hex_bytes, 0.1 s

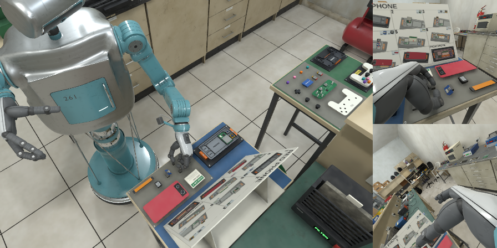R -344 502 349, 97 23 -9, -13 19 -97, 96, tips 15 -12 123, 21 106 124, 4 106 125. L -66 907 460, -44 79 -43, -67 3 74, 6, tips 17 -32 106, 18 -62 107, 6 -44 74. Base. Camera 930, -2 81 59, 100 2 0

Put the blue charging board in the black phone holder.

8008008008008008000008008008008008008008008008008047FE806800800800EFC800800800800800800800800800800800800
